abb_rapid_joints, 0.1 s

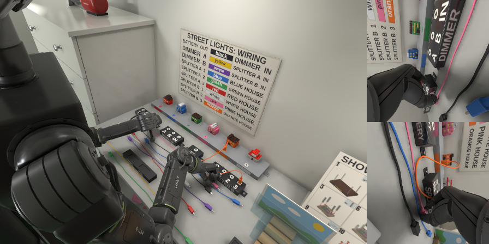R joints 15 10 -44 90 -35 -80 21, 504 -133 14, 13 -65 -75, 98 19 0, 1, tips 12 29 105, 13 49 106, 5 37 61, -9 34 53, -18 33 48. L joints -1 11 -16 106 -39 -80 12, 452 297 37, -10 66 -75, -99 -16 0, 14, tips 13 -20 105, 12 -58 105, 6 -37 62, -8 -34 56, -18 -33 50. Torso joints 751. Base. Camera 101 -437 701, 48 63 -62, 82 -57 5
T_ROB_R: MoveAbsJ [14.8,9.6,-44.0,90.1,-34.5,-79.6,20.7], vmax, fine, tool0;
T_ROB_R: g_MoveTo 1.0;
T_ROB_R: Set_thumb [12.3,28.9,104.7];
T_ROB_R: Set_index [13.2,48.6,106.2];
T_ROB_R: Set_middle [5.4,36.6,60.5];
T_ROB_R: Set_ring [-8.5,34.0,53.2];
T_ROB_R: Set_little [-17.9,33.1,48.4];
T_ROB_L: MoveAbsJ [-1.1,10.9,-15.6,105.6,-39.2,-80.1,12.0], vmax, fine, tool0;
T_ROB_L: g_MoveTo 14.2;
T_ROB_L: Set_thumb [12.7,-20.5,104.9];
T_ROB_L: Set_index [12.2,-57.9,105.3];
T_ROB_L: Set_middle [5.7,-36.7,62.1];
T_ROB_L: Set_ring [-8.4,-33.6,55.7];
T_ROB_L: Set_little [-18.0,-33.0,49.8];
Set_torso [751.2];
Set_base [0.0,0.0,0.0];

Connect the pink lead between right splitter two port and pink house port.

T_ROB_R: MoveAbsJ [14.9,9.7,-43.9,90.6,-34.3,-79.8,20.3], vmax, fine, tool0;
T_ROB_R: g_MoveTo 0.0;
T_ROB_R: Set_thumb [13.7,41.2,101.2];
T_ROB_R: Set_index [15.2,35.6,101.2];
T_ROB_R: Set_middle [5.4,36.6,57.5];
T_ROB_R: Set_ring [-8.5,34.0,51.2];
T_ROB_R: Set_little [-16.9,33.1,46.4];
T_ROB_L: Set_thumb [13.3,-20.8,104.9];
T_ROB_L: Set_index [12.0,-57.7,105.3];
T_ROB_L: Set_middle [5.6,-37.0,61.9];
T_ROB_L: Set_ring [-8.4,-33.6,55.8];
T_ROB_L: Set_little [-17.8,-33.0,49.9];
Set_base [-0.2,0.1,0.0];
